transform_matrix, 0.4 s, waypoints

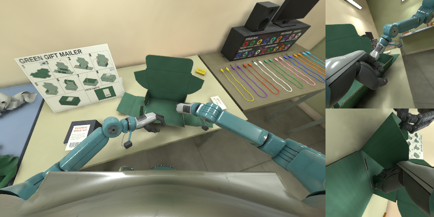R 494 -121 22, 68 -15 -72, 15 99 -7, 0, tips 14 40 124, 21 53 126, 5 51 124. L 346 12 59, -6 -57 -82, -65 64 -40, 18, tips 15 -29 123, 21 -63 124, 5 -59 121. Base. Head 0 57. Camera 131 1 565, 54 0 -84, 0 -100 0
right matrix: -0.722 0.152 0.675 0.494 0.064 0.986 -0.153 -0.121 -0.689 -0.067 -0.722 0.022; gripper: 0.000; thumb: 0.014 0.040 0.124; index: 0.021 0.053 0.126; middle: 0.005 0.051 0.124
left matrix: -0.757 -0.650 -0.057 0.346 -0.511 0.645 -0.569 0.012 0.407 -0.401 -0.821 0.059; gripper: 0.018; thumb: 0.015 -0.029 0.123; index: 0.021 -0.063 0.124; middle: 0.005 -0.059 0.121
base: 0.000 0.000 0.000
head: 0.001 0.999

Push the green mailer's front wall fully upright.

right matrix: -0.651 0.177 0.738 0.489 0.039 0.979 -0.201 -0.123 -0.758 -0.102 -0.644 0.006; thumb: 0.018 0.069 0.111; index: 0.019 0.032 0.116; middle: 0.005 0.044 0.120
left matrix: -0.757 -0.651 -0.053 0.349 -0.512 0.642 -0.571 0.011 0.406 -0.405 -0.819 0.061; gripper: 0.038; thumb: 0.015 -0.024 0.124; index: 0.021 -0.071 0.125; middle: 0.003 -0.082 0.128
